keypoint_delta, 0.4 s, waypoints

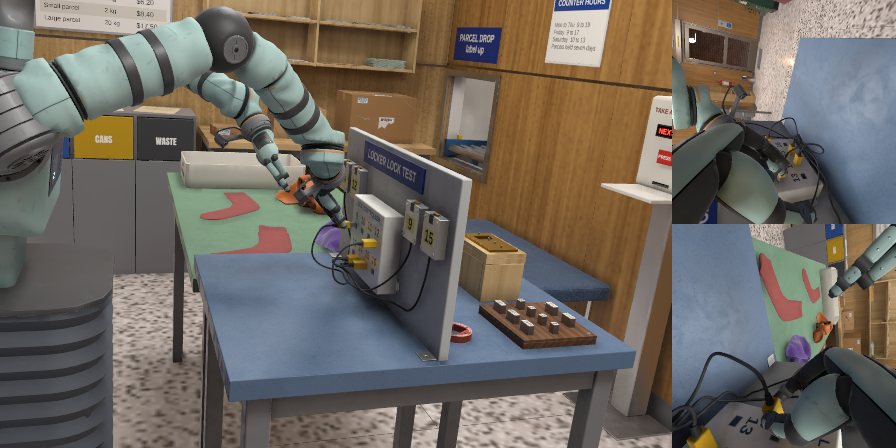R 34 339 1248, 52 84 16, -39 6 92, 4, tips 13 26 104, 13 49 105, 5 37 53. L -86 289 1325, 51 85 15, -29 1 96, 28, tips 13 -11 104, 13 -67 105, 5 -37 63. Base. Camera 1338, 2 27 96, 100 -8 0

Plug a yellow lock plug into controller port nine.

R508500502497501505501500497t501518493i503482492 L501500500497500505500501497t500500500i500500500m500500499 B500501500
